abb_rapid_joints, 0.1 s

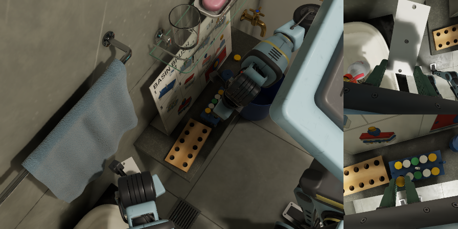R joints 108 19 -86 106 62 -92 86, 502 -26 64, 32 0 -95, 0 -100 0, 19. L joints 122 66 -82 107 92 -91 16, 506 355 174, 15 -6 -99, -42 -91 0, 57. Torso joints 378. Base. Camera 276 448 1101, 30 -33 -90, -82 -58 -6
T_ROB_R: MoveAbsJ [108.0,18.6,-85.9,105.8,61.7,-92.1,85.9], vmax, fine, tool0;
T_ROB_R: g_MoveTo 18.6;
T_ROB_L: MoveAbsJ [122.5,66.5,-82.1,107.2,91.9,-91.3,15.9], vmax, fine, tool0;
T_ROB_L: g_MoveTo 57.3;
Set_torso [378.4];
Set_base [0.0,0.0,0.0];

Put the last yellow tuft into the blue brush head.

T_ROB_R: MoveAbsJ [107.7,18.7,-86.1,105.6,61.3,-91.8,85.8], vmax, fine, tool0;
T_ROB_R: g_MoveTo 14.8;
T_ROB_L: g_MoveTo 47.3;
